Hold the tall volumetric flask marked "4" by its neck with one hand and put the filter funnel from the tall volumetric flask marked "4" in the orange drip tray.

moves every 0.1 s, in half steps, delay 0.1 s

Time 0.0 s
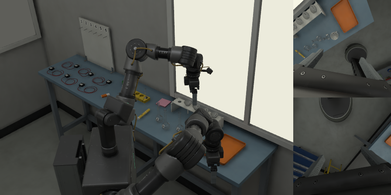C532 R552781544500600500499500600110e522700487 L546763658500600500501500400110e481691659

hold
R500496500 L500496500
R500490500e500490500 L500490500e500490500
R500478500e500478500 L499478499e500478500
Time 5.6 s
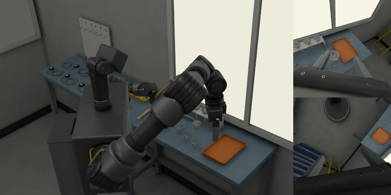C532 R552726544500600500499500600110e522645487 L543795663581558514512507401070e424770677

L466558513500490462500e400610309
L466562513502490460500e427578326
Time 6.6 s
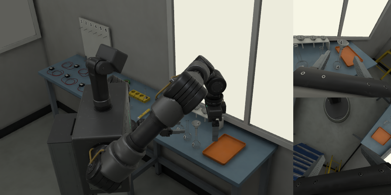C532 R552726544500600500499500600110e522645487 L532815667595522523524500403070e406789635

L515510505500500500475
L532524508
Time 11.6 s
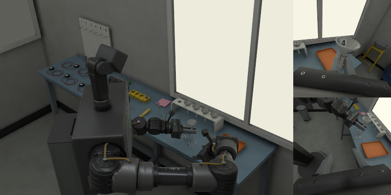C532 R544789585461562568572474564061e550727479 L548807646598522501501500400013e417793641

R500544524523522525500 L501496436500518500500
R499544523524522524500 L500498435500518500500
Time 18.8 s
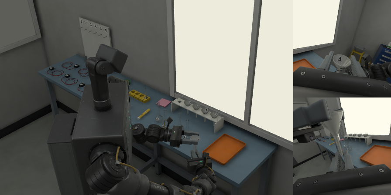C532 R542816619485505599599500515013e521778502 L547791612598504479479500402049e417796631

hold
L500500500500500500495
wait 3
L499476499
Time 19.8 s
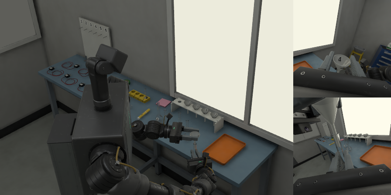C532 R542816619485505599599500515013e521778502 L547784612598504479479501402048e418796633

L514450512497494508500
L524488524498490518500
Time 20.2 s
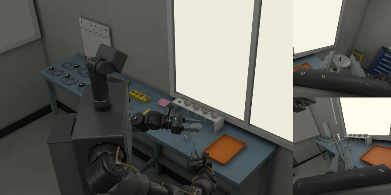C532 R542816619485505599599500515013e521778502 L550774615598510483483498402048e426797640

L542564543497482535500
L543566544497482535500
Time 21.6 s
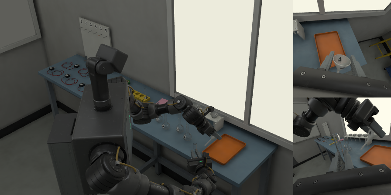C532 R542816619485505599599500515013e521778502 L578816646562577515529495405048e479786663

L543554561499490517500
L541550560498490518500
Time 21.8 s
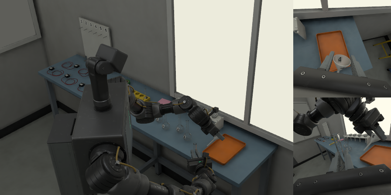C532 R542816619485505599599500515013e521778502 L582822652557581517533496406048e483784663

L537546553498492515500
L529536541498494513500
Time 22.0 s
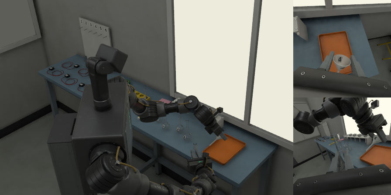C532 R542816619485505599599500515013e521778502 L587828658551584518536498407048e489782663

L520526528500494508500
L509512513
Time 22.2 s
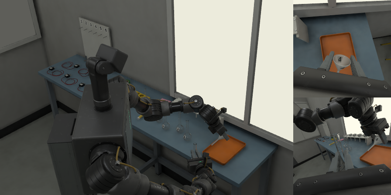C532 R542816619485505599599500515013e521778502 L590832663546587518539499408048e493780662

hold
L500498500
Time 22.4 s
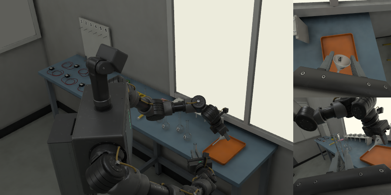C532 R542816619485505599599500515013e521778502 L591834665544588519540500408048e495780662

hold
L500500500
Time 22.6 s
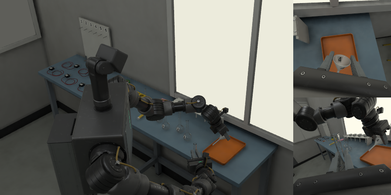C532 R542816619485505599599500515013e521778502 L591833665544588519540500408048e495780662

hold
L500504500
L503524500
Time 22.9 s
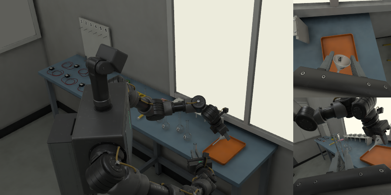C532 R542816619485505599599500515013e521778502 L591834665544587519540500408048e495780662

L507546502
L511562506
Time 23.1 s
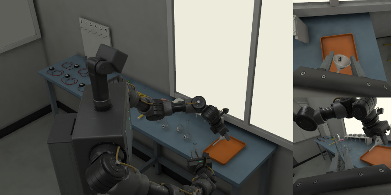C532 R542816619485505599599500515013e521777502 L592835665544588519540500408048e495780662

L515564508
L518556508
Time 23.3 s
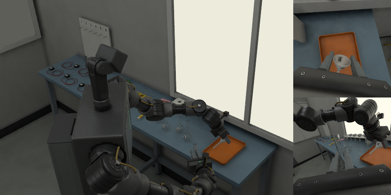C532 R542816619485505599599500515013e521778502 L593843666544588519540500408048e497780660

L518544508
L515532505
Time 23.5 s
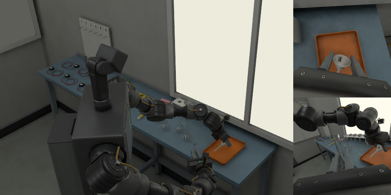C532 R542816619485505599599500515013e521778502 L595848666544588519540500408048e498780659

L508524503
L504514502
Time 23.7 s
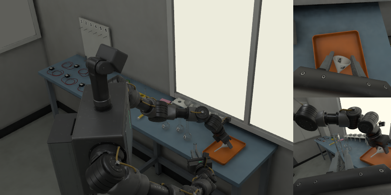C532 R542816619485505599599500515013e521778502 L596851667544588519540500408048e500780658

hold
hold
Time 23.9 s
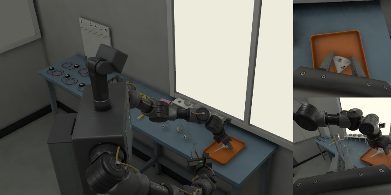C532 R542816619485505599599500515013e521778502 L597853667544587519540500408048e501780657

L499500499500500500516
hold
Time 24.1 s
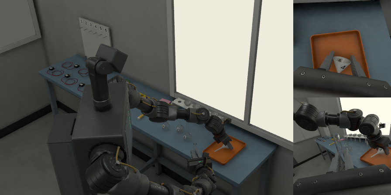C532 R542816619485505599599500515013e521778502 L597853667544587519540500408048e501780657

hold
L500500500
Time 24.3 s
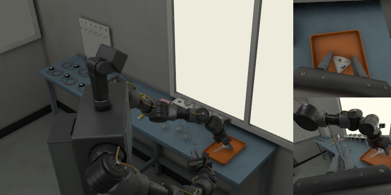C532 R542816619485505599599500515013e521778502 L597853667544587519540500408064e501780657

L500496500
L496478496
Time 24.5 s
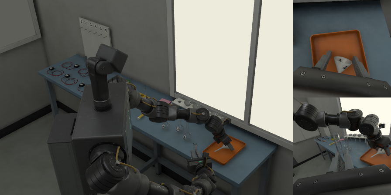C532 R542816619485505599599500515013e521778502 L597853667544587519540500408064e501780657

L490454495e486494521
L483426491e482492528
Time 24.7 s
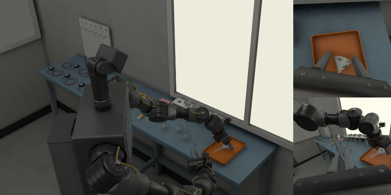C532 R542816619485505599599500515013e521778502 L596850667544588519540500408064e500780657

L476410489500502500500
L467410482500506494500
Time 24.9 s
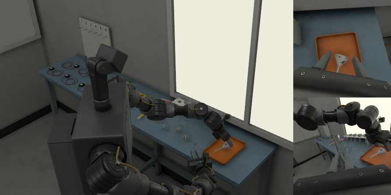C532 R542816619485505599599500515013e521778502 L594842666545587519540500408064e498779660

L460420474502512487500
L452436465501518480500
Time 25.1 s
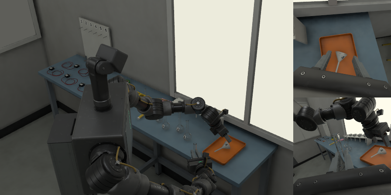C532 R542816619485505599599500515013e521778502 L591834664547586518538499407064e494779663

L446448460500522473500
L444456454500524470500
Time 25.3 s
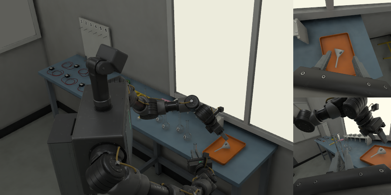C532 R542816619485505599599500515013e521778502 L586827660555582515531497405064e487781666

L443456452501524469500
L441456451501526469500
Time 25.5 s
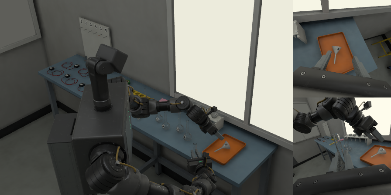C532 R542816619485505599599500515013e521778502 L580823656564576511523494403064e477781670

L440458449501526469500
L438462448501526469500
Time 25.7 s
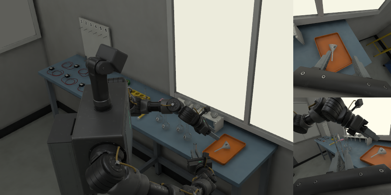C532 R542816619485505599599500515013e521778502 L574819651572569505514493401064e466781673

L437464446500526467500
L430466445500524467500
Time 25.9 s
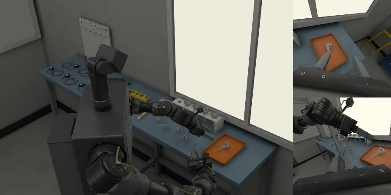C532 R542816619485505599599500515013e521778502 L568815646579561499505492400064e456780675

L422468442501522469500
L415472437503522470500
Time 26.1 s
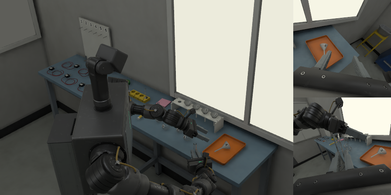C532 R542816619485505599599500515013e521778502 L561812640585553492496492400064e445780674

L411476435503522470500
L408482435503522470500
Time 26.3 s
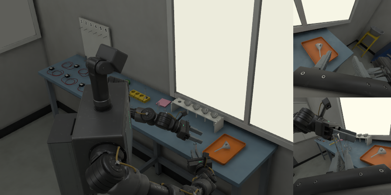C532 R542816619485505599599500515013e521778502 L552810634588544486487494401064e434780671

L408486435500522470500
L425486439501522472500
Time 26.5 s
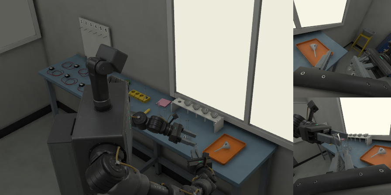C532 R542816619485505599599500515013e521778502 L541808626591534477477496403064e418779665

L449488441501520475500
L491494449501512483500
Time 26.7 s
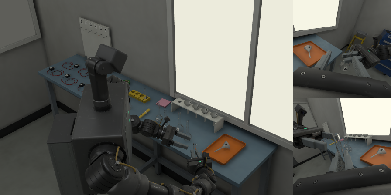C532 R542816619485505599599500515013e521778502 L536806622592527472472499404064e414778663

L531498457
L558498466
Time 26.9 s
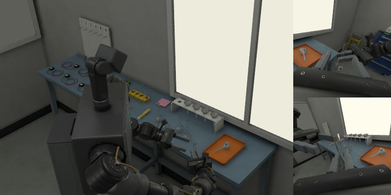C532 R542816619485505599599500515013e521778502 L536806617592523469468500405064e412779660

L562500473
L553500481
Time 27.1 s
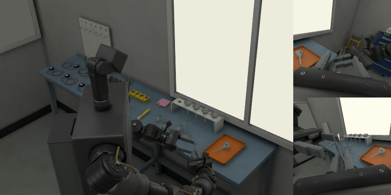C532 R542816619485505599599500515013e521778502 L544806613592522469468500405064e420786657

L540500488
L521498494
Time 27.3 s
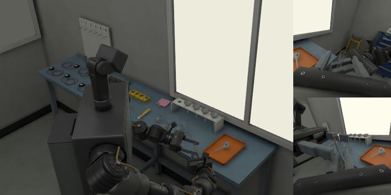C532 R542816619485505599599500515013e521778502 L547806612592522469468500405064e422787656

hold
hold
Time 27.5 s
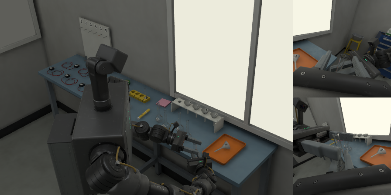C532 R542816619485505599599500515013e521778502 L549806611592522469468500405064e425789656

hold
hold
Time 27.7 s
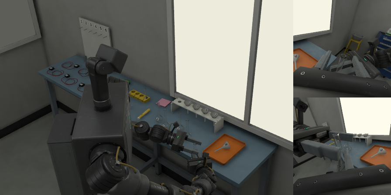C532 R542816619485505599599500515013e521778502 L549806611592522469468500405064e425789656

hold
hold
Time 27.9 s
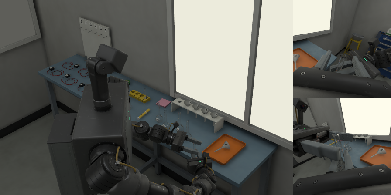C532 R542816619485505599599500515013e521778502 L549806611592523469468500405064e425789656

hold
L499500501500500500460
L499500501500500500460
L500500500500500500460
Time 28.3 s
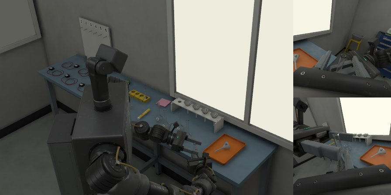C532 R542816619485505599599500515013e521778502 L549806611592523469468500405064e425789656

hold
L500500500500500500460
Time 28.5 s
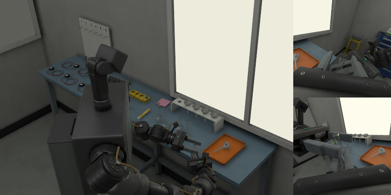C532 R542816619485505599599500515013e521778502 L549806611592522469468500405042e425789656

hold
hold
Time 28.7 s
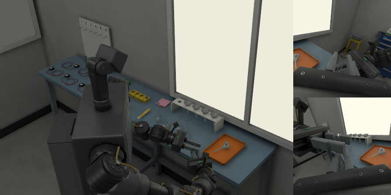C532 R542816619485505599599500515013e521778502 L549806611592523469468500405020e425789656

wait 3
R500500500500500500540
R500500500500500500540
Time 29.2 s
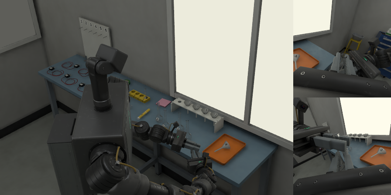C532 R542816619485505599599500515013e521778502 L549806611592523469468500405013e425789656

R500498500500500500540
R500498500500500500540
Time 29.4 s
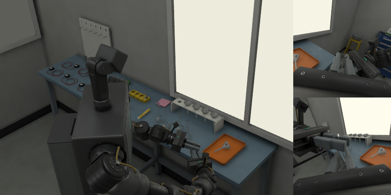C532 R542816619485505599599500515026e521778502 L549806611592523469468500405013e425789656

R500500500500500500527
hold
